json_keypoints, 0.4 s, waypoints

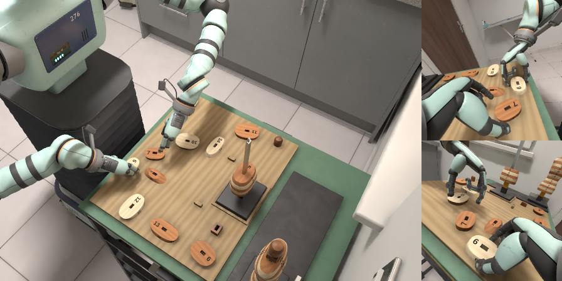R 332 -106 25, -7 45 -89, 99 16 0, 23, tips 13 14 104, 12 62 105, 5 37 60. L 377 2 68, -40 -22 -89, -49 87 0, 34, tips 12 -7 105, 13 -71 105, 5 -36 62. Base. Camera 856 -448 983, -32 48 -82, 83 55 -1
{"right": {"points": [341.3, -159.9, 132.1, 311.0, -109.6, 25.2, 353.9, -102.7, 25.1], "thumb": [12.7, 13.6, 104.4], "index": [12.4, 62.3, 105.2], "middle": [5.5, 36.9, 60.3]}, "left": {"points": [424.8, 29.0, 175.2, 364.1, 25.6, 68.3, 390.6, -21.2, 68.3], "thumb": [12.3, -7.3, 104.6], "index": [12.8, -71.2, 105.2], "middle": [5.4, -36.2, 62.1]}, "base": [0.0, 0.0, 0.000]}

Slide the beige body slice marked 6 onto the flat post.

{"right": {"points": [363.7, -157.5, 167.0, 341.1, -105.9, 60.0, 369.2, -101.5, 60.0], "thumb": [13.8, 31.4, 101.4], "index": [14.4, 45.6, 101.3], "middle": [5.5, 36.9, 56.0]}, "left": {"points": [424.8, 28.8, 175.2, 364.1, 25.4, 68.3, 390.5, -21.3, 68.3], "thumb": [12.4, -7.3, 104.5], "index": [12.9, -71.4, 105.2], "middle": [5.5, -36.3, 61.5]}, "base": [0.0, -0.1, 0.000]}
